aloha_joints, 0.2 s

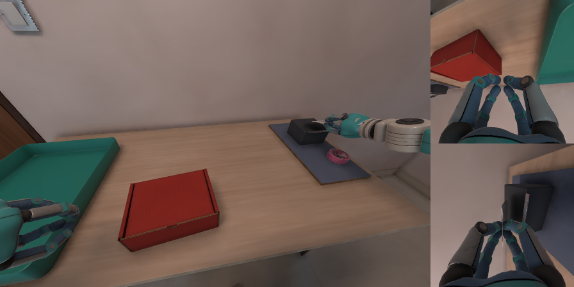R joints -14 53 -5 84 -45 -8 -32, 431 -635 924, 91 -24 -35, -5 75 -65, 1, tips 0 -7 123, 7 0 123, 0 7 123, -7 0 123. L joints 43 58 -82 130 14 -57 22, 366 163 939, 51 -33 -79, -9 90 -43, 12, tips 0 12 123, 12 0 123, 0 -13 123, -13 0 123. Torso joints 592. Base. Head -23 38. Camera 155 -34 1199, 73 -31 -61, -39 -92 0
[0.748, 1.004, -1.426, 2.270, 0.250, -1.002, 0.375, 0.09, 0.000, 0.012, 0.123, 0.012, 0.000, 0.123, 0.000, -0.013, 0.123, -0.013, 0.000, 0.123, -0.251, 0.925, -0.090, 1.460, -0.782, -0.137, -0.560, 0.01, 0.000, -0.007, 0.123, 0.007, 0.000, 0.123, 0.000, 0.007, 0.123, -0.007, 0.000, 0.123, 0.592, 0.000, 0.000, 0.000, -0.406, 0.660]

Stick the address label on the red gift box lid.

[0.749, 1.004, -1.426, 2.268, 0.251, -1.000, 0.375, 0.10, 0.000, 0.012, 0.123, 0.012, 0.000, 0.123, 0.000, -0.013, 0.123, -0.013, 0.000, 0.123, -0.261, 1.138, -0.277, 1.647, -0.571, -0.339, -0.538, 0.00, 0.000, 0.000, 0.119, -0.001, 0.000, 0.118, 0.000, -0.002, 0.118, 0.004, 0.000, 0.117, 0.592, 0.000, 0.000, 0.000, -0.406, 0.660]
